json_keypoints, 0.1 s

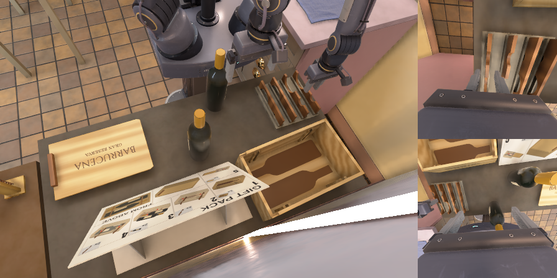R 375 -33 1124, 0 0 -100, 0 -100 0, 110. L 351 287 875, 0 0 -100, -1 -100 0, 32. Base. Camera 721 -296 1625, -36 17 -92, 34 94 4
{"right": {"points": [375.7, -33.3, 1244.4, 375.5, 31.6, 1124.3, 375.5, -98.4, 1124.5]}, "left": {"points": [350.6, 287.1, 995.5, 350.4, 260.7, 875.6, 350.9, 312.7, 875.4]}, "base": [0.0, 0.0, 0.000]}

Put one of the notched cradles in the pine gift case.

{"right": {"points": [375.5, -33.4, 1244.4, 375.4, 31.5, 1124.4, 375.4, -98.5, 1124.5]}, "left": {"points": [350.5, 287.3, 975.7, 350.3, 260.9, 855.8, 350.3, 312.9, 855.6]}, "base": [0.0, 0.1, 0.000]}
